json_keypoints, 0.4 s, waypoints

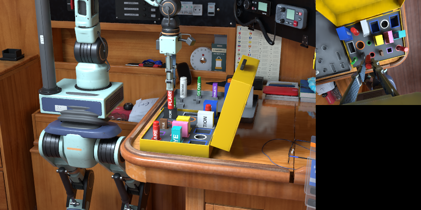R -47 -343 189, 0 0 -100, -100 -1 0, 22. Base. Camera -1704 -760 720, 91 26 -34, 27 -96 -1
{"arm": {"points": [-47.6, -342.5, 309.5, -26.2, -342.8, 189.5, -68.2, -343.1, 189.4]}, "base": [0.0, 0.0, 0.000]}

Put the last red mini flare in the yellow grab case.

{"arm": {"points": [-68.4, -334.9, 278.8, -50.4, -334.8, 158.8, -86.7, -334.9, 158.8]}}
